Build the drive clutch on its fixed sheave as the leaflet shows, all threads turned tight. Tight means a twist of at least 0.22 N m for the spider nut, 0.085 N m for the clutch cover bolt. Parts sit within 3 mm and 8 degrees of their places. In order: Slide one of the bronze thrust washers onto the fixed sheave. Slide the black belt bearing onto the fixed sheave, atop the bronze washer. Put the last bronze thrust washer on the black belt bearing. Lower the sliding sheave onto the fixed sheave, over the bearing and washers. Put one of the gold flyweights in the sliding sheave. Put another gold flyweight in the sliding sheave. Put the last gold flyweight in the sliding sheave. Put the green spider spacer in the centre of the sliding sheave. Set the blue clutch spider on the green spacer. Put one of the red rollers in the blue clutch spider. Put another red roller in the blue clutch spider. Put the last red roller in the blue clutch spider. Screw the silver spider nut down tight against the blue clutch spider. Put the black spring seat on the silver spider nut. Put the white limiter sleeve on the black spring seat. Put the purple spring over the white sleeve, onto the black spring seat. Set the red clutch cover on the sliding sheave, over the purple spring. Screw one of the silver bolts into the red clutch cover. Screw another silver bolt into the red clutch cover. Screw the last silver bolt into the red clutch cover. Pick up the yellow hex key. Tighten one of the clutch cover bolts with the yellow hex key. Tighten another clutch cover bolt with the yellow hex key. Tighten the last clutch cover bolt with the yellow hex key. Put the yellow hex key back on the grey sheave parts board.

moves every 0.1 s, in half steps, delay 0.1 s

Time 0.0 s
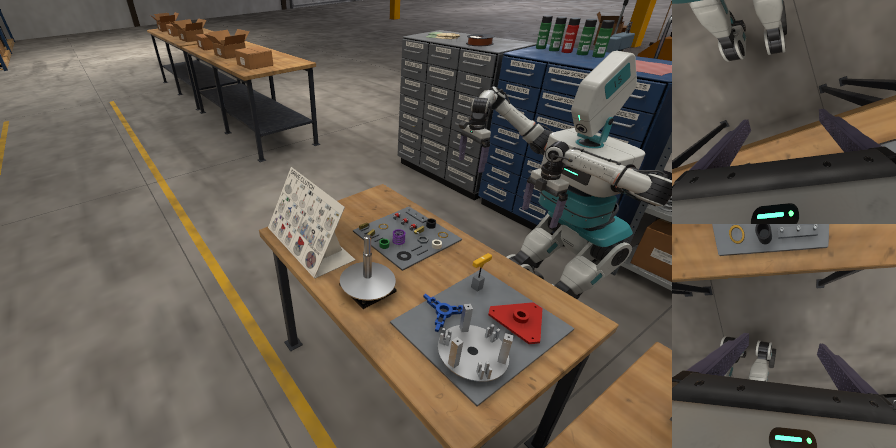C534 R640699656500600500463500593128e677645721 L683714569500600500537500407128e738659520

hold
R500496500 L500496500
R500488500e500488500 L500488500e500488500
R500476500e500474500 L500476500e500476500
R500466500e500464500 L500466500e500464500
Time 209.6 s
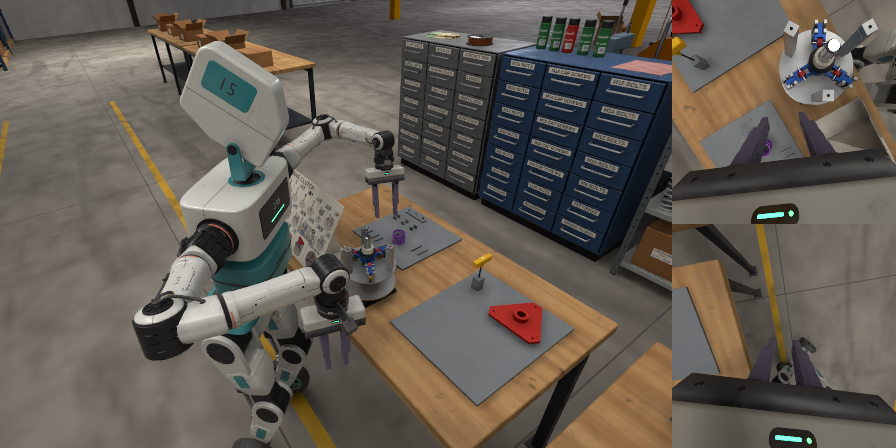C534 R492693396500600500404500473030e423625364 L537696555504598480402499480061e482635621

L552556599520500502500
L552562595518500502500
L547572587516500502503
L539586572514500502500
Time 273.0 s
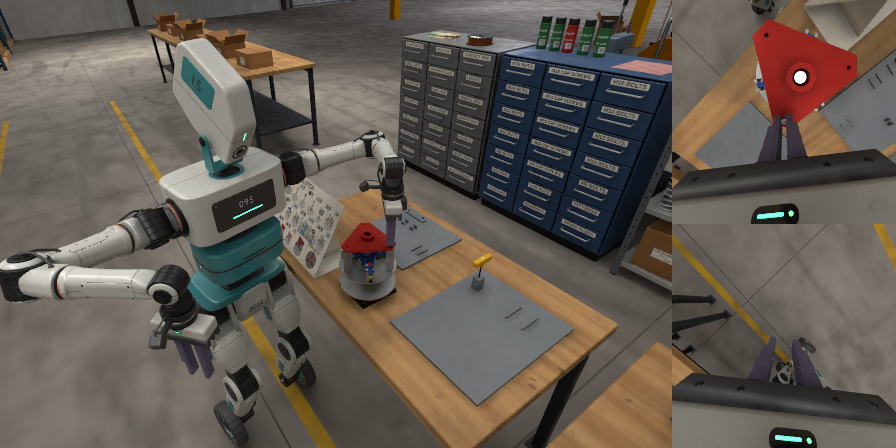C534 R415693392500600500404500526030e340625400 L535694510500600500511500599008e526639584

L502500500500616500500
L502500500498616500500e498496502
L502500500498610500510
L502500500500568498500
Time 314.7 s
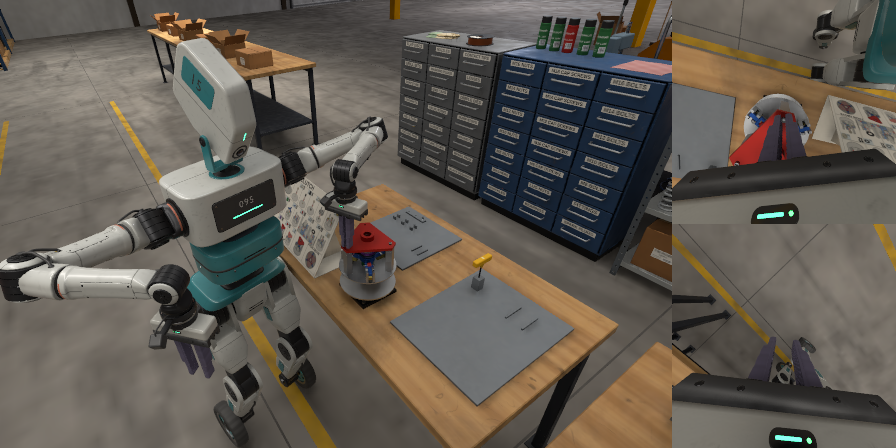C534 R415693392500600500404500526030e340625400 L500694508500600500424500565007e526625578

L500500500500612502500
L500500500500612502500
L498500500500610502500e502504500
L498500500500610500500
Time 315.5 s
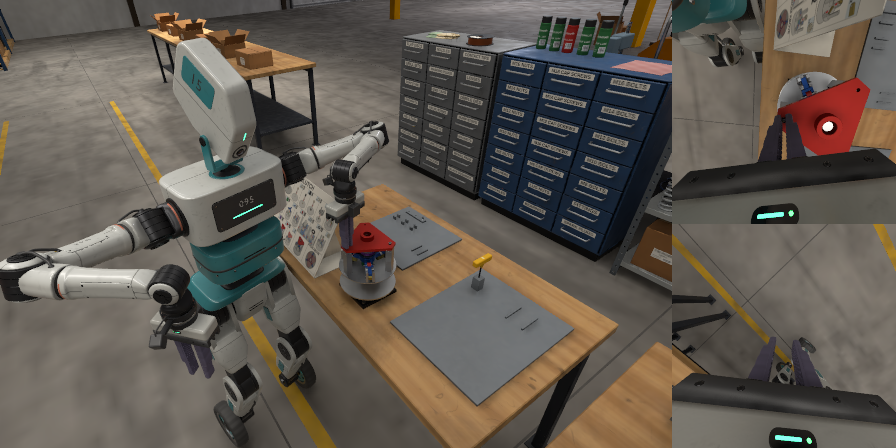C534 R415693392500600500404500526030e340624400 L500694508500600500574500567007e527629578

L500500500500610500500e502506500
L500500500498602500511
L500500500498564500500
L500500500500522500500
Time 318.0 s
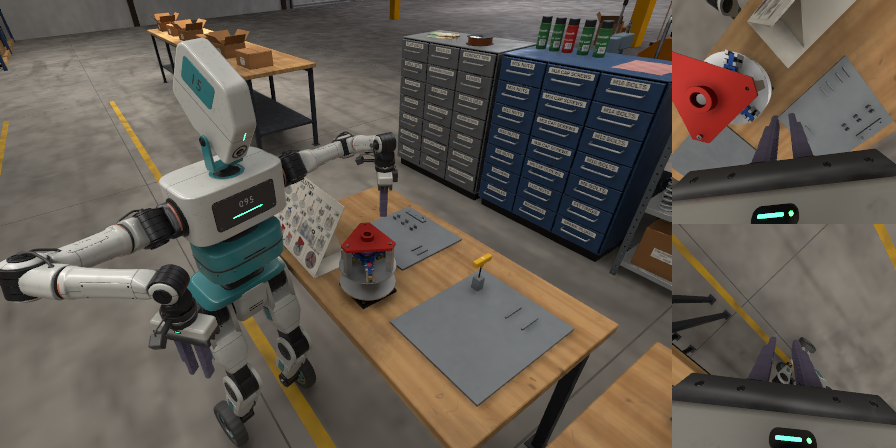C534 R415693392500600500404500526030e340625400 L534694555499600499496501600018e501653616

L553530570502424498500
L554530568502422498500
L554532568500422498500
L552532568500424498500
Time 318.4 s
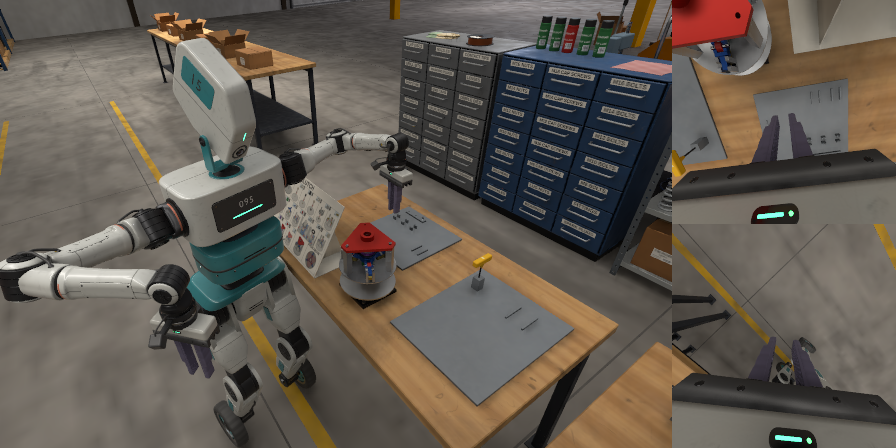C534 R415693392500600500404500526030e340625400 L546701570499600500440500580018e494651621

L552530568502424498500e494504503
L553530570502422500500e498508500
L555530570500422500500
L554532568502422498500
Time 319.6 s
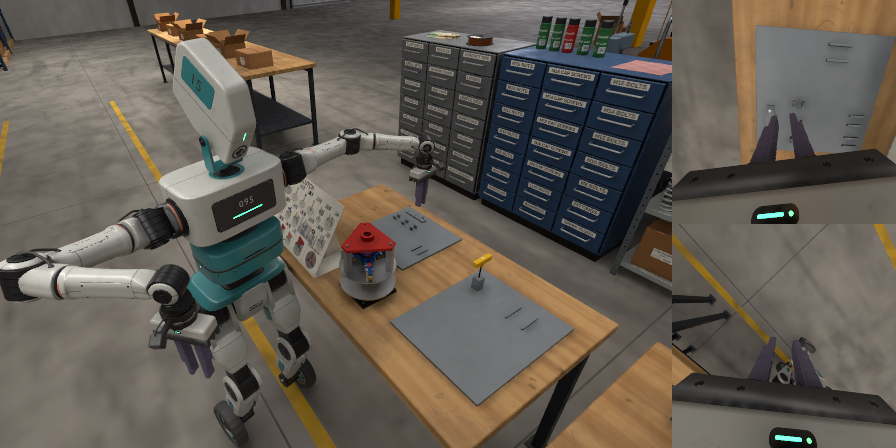C534 R415693392500600500404500526030e340625400 L580724617499600499435499424021e505648613

L525560527502468496500
L514546514
L509526505502496498500
L504512500
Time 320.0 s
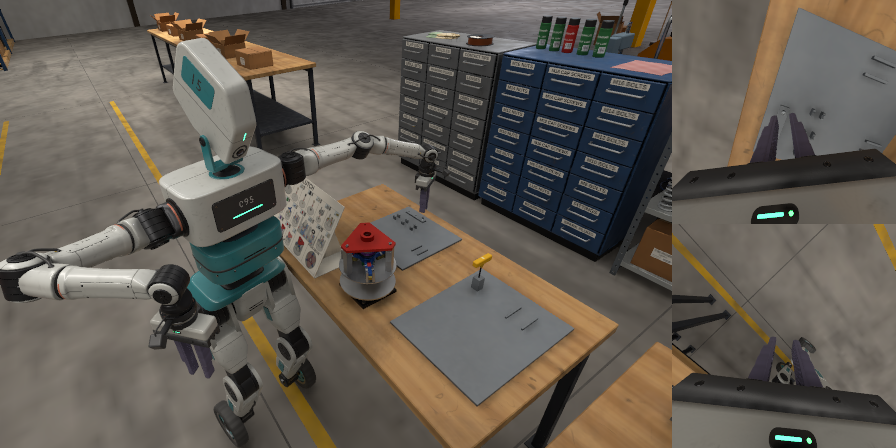C534 R415693392500600500404500526030e340625400 L584735623499600500453500412021e515647603

hold
hold
hold
hold
L500512498500502500500
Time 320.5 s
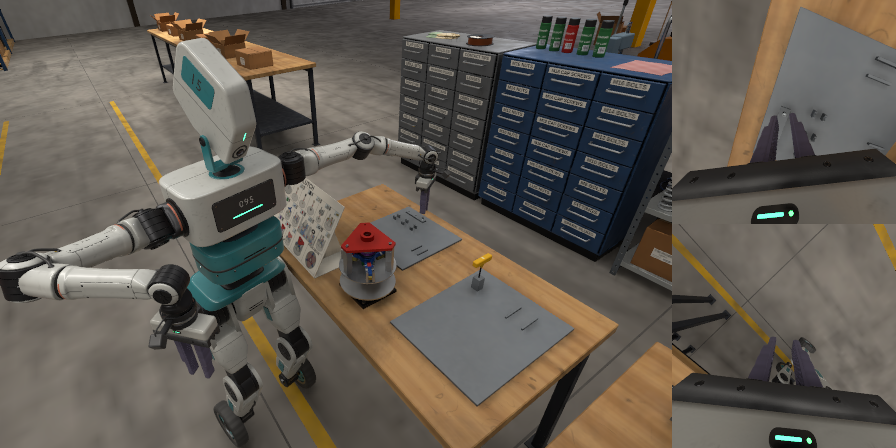C534 R415693392500600500404500526030e340625400 L585736622500600500453500412021e516647602

L500524498
L502534500
L500536500
L500526500
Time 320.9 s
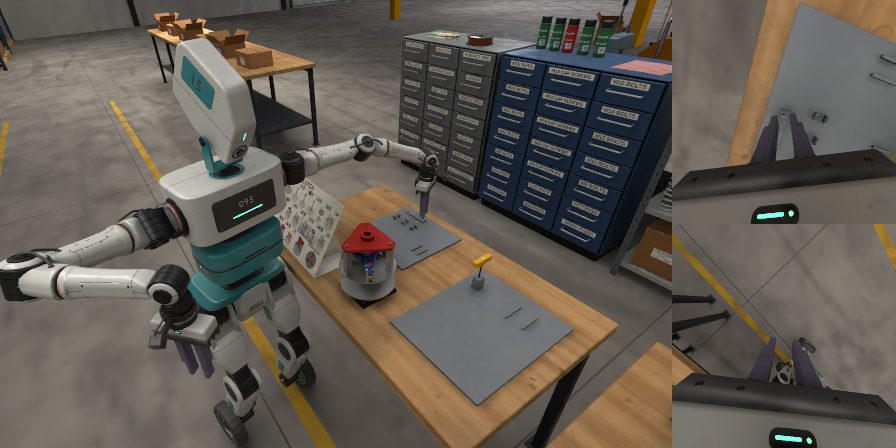C534 R415693392500600500404500526030e340625400 L585741622500600500452500412021e517649599

L500514500498500500478
L500506500
hold
hold
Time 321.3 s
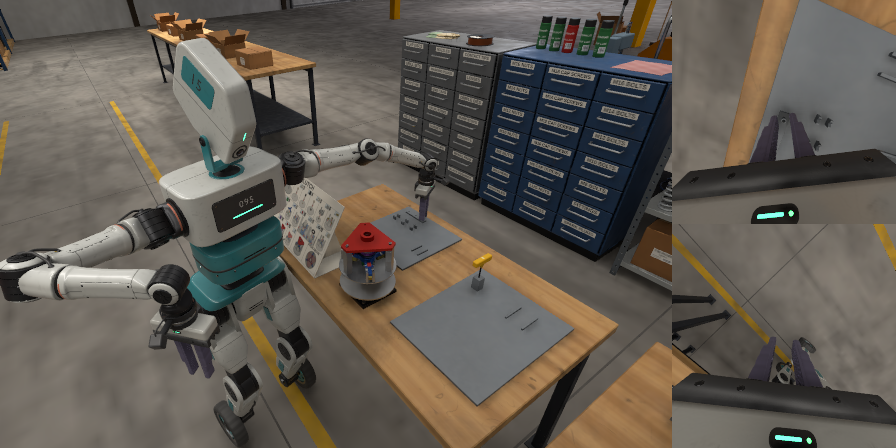C534 R415693392500600500404500526030e340625400 L585745622500600499452499412021e519652597

hold
hold
hold
hold
L500484500
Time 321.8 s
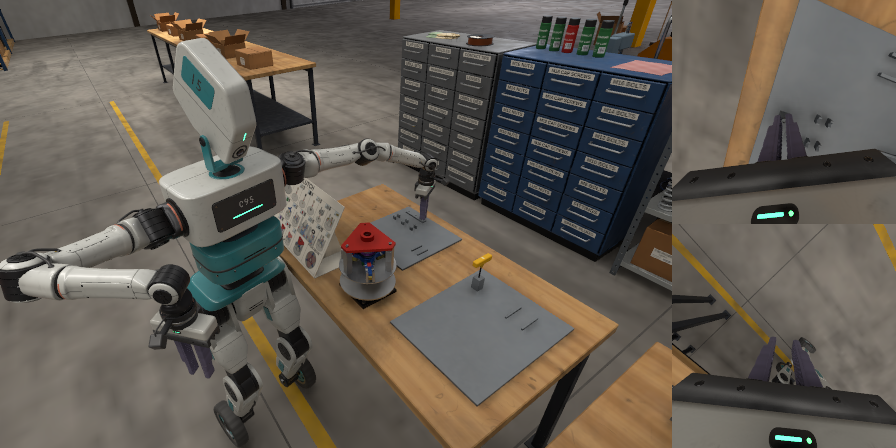C534 R415693392500600500404500526030e340625400 L585745622500600499452499412008e519652597

L498466496
L486454484500490500500
L477450473500480500500
Re502500500 L469448463500474500500e441492563
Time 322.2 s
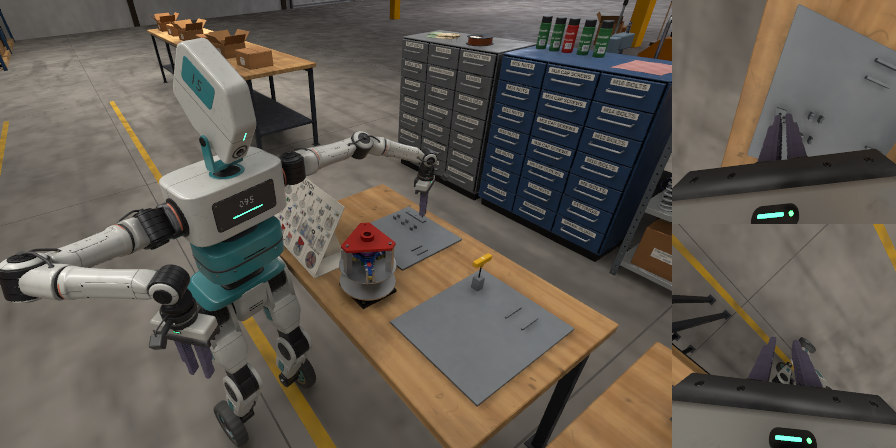C534 R415693392500600500404500526030e340625400 L583737620500600499457500410008e514647603

L456446449500464502500
L444444436500456502500
L437442425498448500500
L430442420498444502500
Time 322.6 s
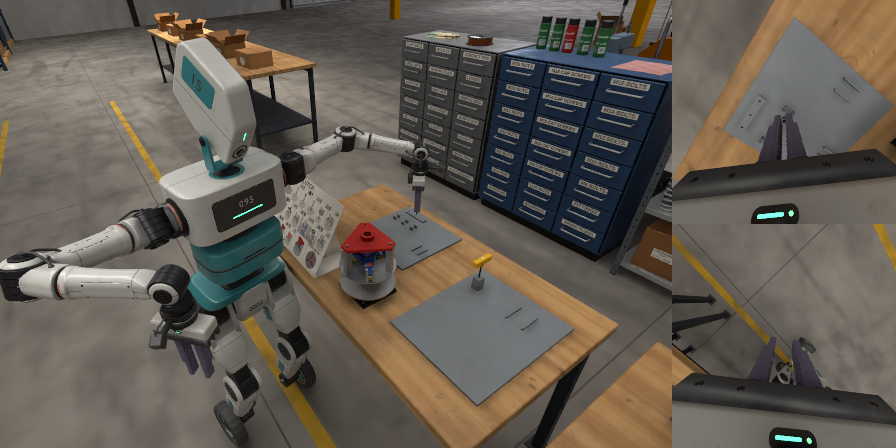C534 R415693392500600500404500526030e340625400 L573725608501600500485500401008e500646617

L428444416498442502500
L427444414498442504500e472502515
L427444414498442504500e481506510
L427444414497442504500e491502505
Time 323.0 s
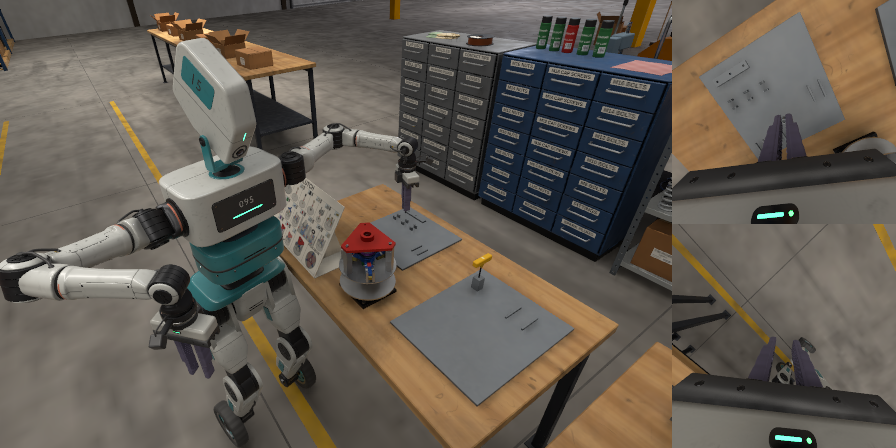C534 R415693392500600500404500526030e340625400 L558711589502600501529500404008e490646623

L425444414497442504500e500498500
L425444414498444504500e511498495
L427444414498444504500e523498489
L427444414498442504500e534500482
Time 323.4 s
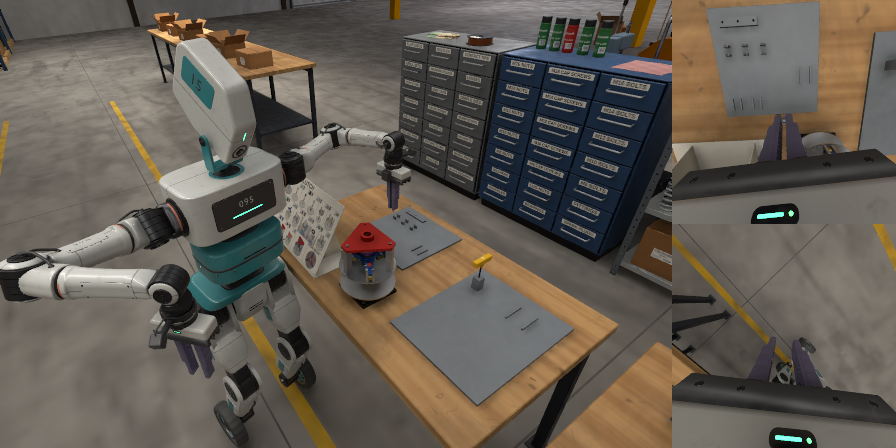C534 R415693392500600500404500526030e340625400 L542698571503600501567499426008e489646624

L427446414498442504500e547496474
L427446412498442504500e558494465
L425452412498442504500
L427460414498444504500
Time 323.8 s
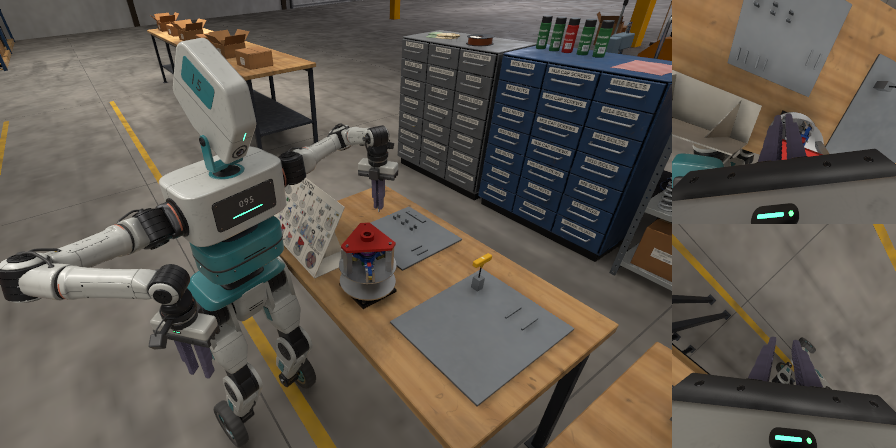C534 R415693392500600500404500526030e340625400 L527686553503600501593497462008e497645619

L447482442499462506500
L473504473499484506500
L488512487498494504500
L491512491498496502500
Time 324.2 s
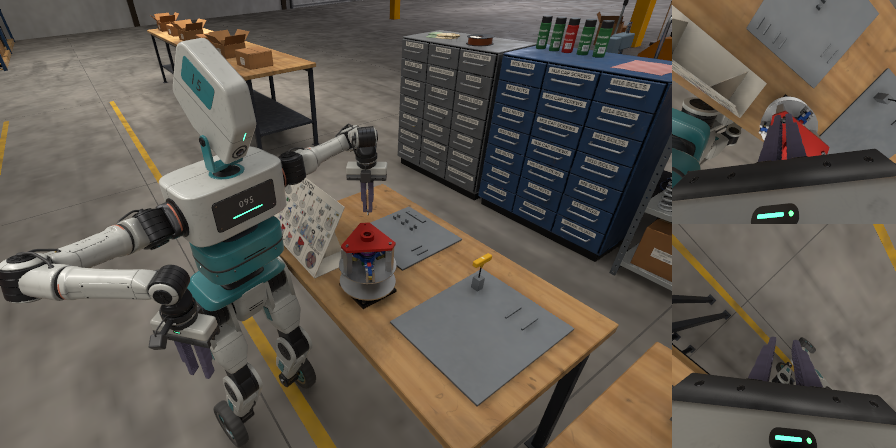C534 R415693392500600500403500526030e340625400 L518683543502600501599498485008e507643611

L491512491500496502500
L493512493500494502500
Re500502500 L495510493500494500500e500492500
Re498502500 L493510493500496500500e496482502
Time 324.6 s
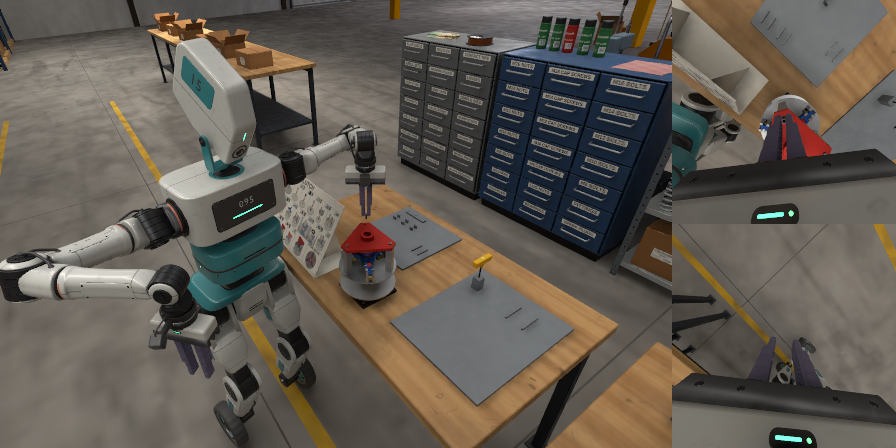C534 R415693392500600500404500526030e340625400 L517685541501600501599499490008e508643611

L493512493500496500500e494480501
L497514494e495488505
L500516498e493490505
hold
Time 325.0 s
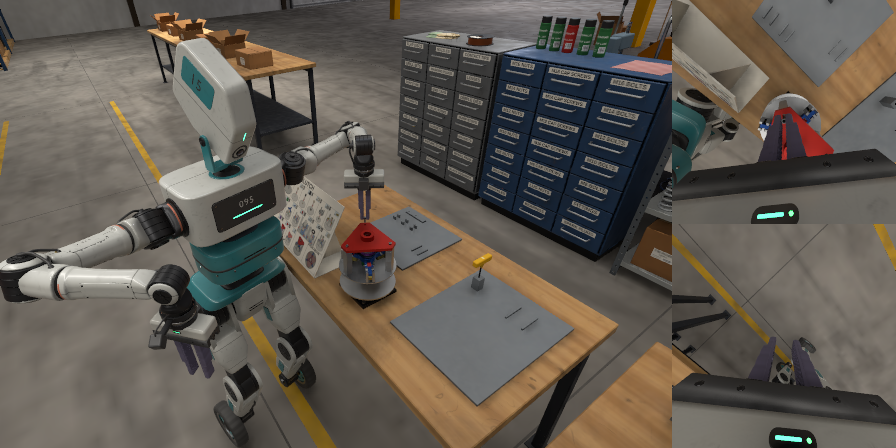C534 R415693392500600500404500526030e340625400 L516688539501600501600499492008e507640611

hold
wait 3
L500502500
L500506500
L500510500500500502500
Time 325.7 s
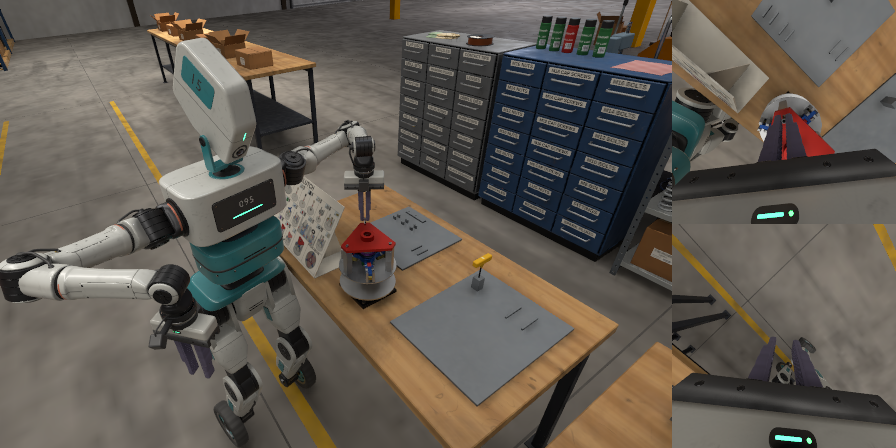C534 R415693392500600500404500526030e340625400 L516689539501600500600499492008e506639612

L500510500
L500510500
L500510500
L500510500
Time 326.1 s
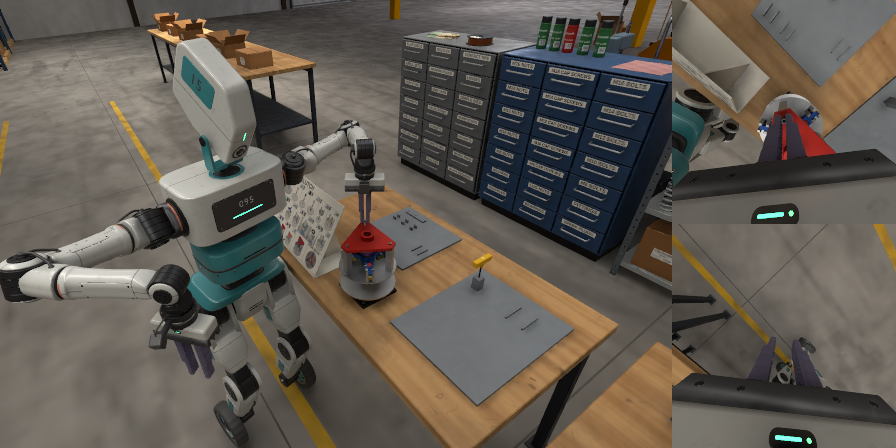C534 R415693392500600500404500526030e340625400 L516691539500600501600500492008e506639612

L500510500
L500508500
hold
hold
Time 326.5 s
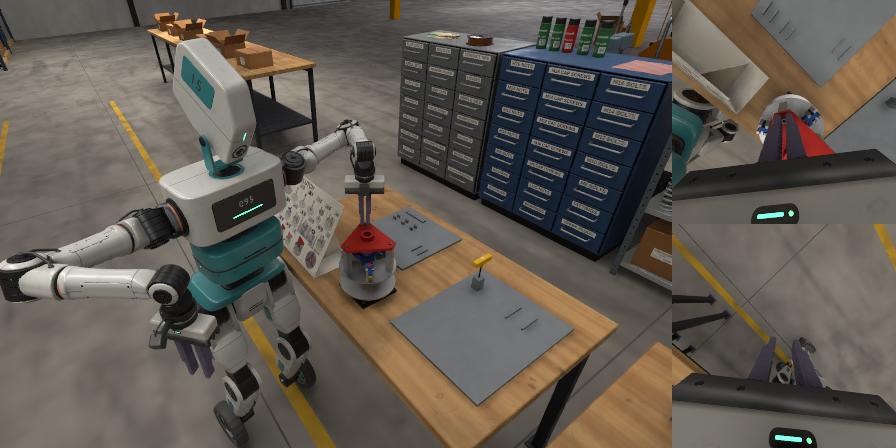C534 R415693392500600500404500526030e340625400 L516693540500600501600500492008e505638612

hold
L500504500
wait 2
L502504500
L502504498
hold
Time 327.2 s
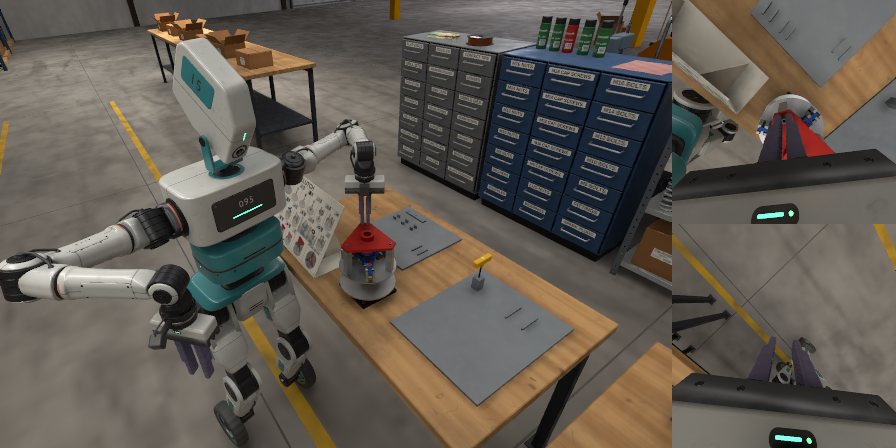C534 R415693392500600500404500526030e340625400 L516693540500600500600500492008e505638613

L500504496
hold
L498504498
hold
